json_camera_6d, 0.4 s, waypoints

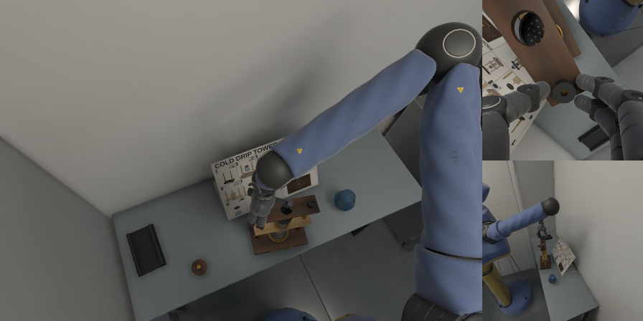R 68 171 1021, 1 47 88, -37 82 -43, 33, tips 0 -28 177, 15 27 178, -15 27 178. Base. Camera 1342, -1 -46 -89
{"arm": {"position": [0.068, 0.171, 1.021], "rotation": [0.929, 0.321, -0.181, -0.369, 0.824, -0.430], "gripper": 0.033, "thumb": [0.000, -0.028, 0.177], "index": [0.015, 0.027, 0.178], "middle": [-0.015, 0.027, 0.178]}, "base": [0.000, 0.000, 0.000]}

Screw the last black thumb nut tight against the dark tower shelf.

{"arm": {"position": [0.066, 0.170, 1.021], "rotation": [0.919, -0.355, 0.170, 0.393, 0.810, -0.436], "gripper": 0.033, "thumb": [0.000, -0.028, 0.177], "index": [0.015, 0.027, 0.178], "middle": [-0.015, 0.028, 0.178]}, "base": [0.000, 0.000, 0.000]}
